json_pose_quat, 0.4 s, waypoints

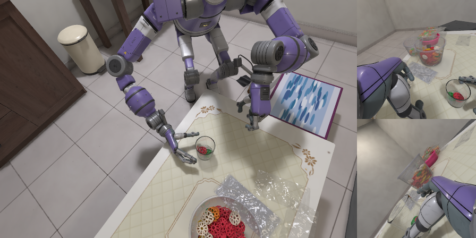R 647 -190 62, 33 94 -12, 94 -33 1, 96, tips 15 -12 123, 21 106 124, 4 106 125, -12 106 122. L 645 -18 207, 0 -33 -95, -100 -1 0, 32, tips 15 -14 109, 15 -79 109, 6 -44 74, -10 -40 66. Camera 923 -236 752, -52 0 -85, 18 98 -11
{"right": {"position": [0.647, -0.190, 0.062], "rotation": [0.380, -0.607, -0.438, -0.543], "gripper": 0.096, "thumb": [0.015, -0.012, 0.123], "index": [0.021, 0.106, 0.124], "middle": [0.004, 0.106, 0.125], "ring": [-0.012, 0.106, 0.122]}, "left": {"position": [0.645, -0.018, 0.207], "rotation": [0.116, 0.703, -0.692, 0.117], "gripper": 0.032, "thumb": [0.015, -0.014, 0.109], "index": [0.015, -0.079, 0.109], "middle": [0.006, -0.044, 0.074], "ring": [-0.010, -0.040, 0.066]}}

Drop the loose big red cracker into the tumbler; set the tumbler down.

{"right": {"position": [0.623, -0.260, 0.084], "rotation": [0.381, -0.607, -0.438, -0.543], "gripper": 0.095}, "left": {"ring": [-0.010, -0.041, 0.065]}}
